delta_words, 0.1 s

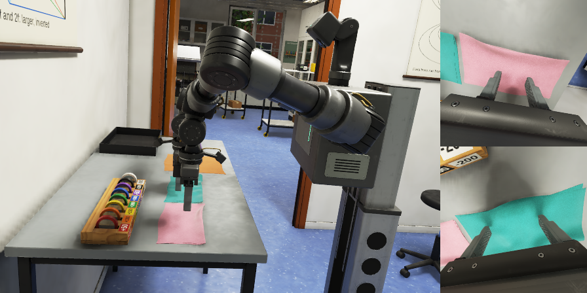R -104 435 1164, 0 100 0, -3 0 100, 95. L -56 403 921, 0 100 0, 5 0 -100, 48. Base. Camera 464, 2 25 97, 100 -9 0

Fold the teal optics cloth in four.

R right 14 up 8 away 5 tipaway 0 close 4 L right 0 B500500500
